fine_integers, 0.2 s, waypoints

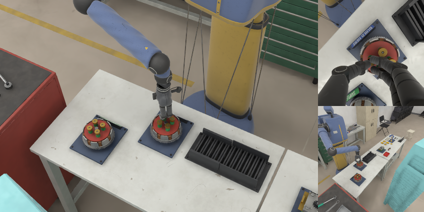R 612 76 126, 1 -1 -100, 57 82 0, 0, tips 0 -11 175, 15 5 174, -15 9 175. Base. Camera 1534 888 1749, -46 -41 -79, -65 76 -3
61181,7644,12625,9332,29885,-47,0,0,-1149,17468,1517,548,17429,-1517,934,17472,0,0,0

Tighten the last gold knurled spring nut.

60781,7741,11433,15534,27323,-95,0,0,-689,17304,1517,914,17591,-1517,752,17588,32,-52,1
